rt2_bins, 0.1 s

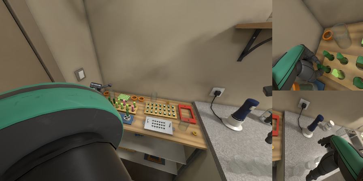R 562 -92 300, 0 0 -100, 100 0 0, 96, tips 15 -12 123, 21 106 124, 4 106 125, -13 107 122, -28 104 102. L 210 762 83, -1 0 -100, -16 -99 0, 6, tips 15 -30 124, 16 -59 126, 6 -44 71, -10 -40 63, -21 -39 58. Base. Head 51 34. Camera 59 69 612, 52 64 -57, 78 -63 -1

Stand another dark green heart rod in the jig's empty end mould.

0 128 128 128 128 128 128 0 128 128 128 128 128 128 128 128 128 128 128 128 128 128 128 127 123 139 128 128 128 255 128 128 128 128 128 128 128 128 127 128 128 128 128 128 128 128 128 128 128 128
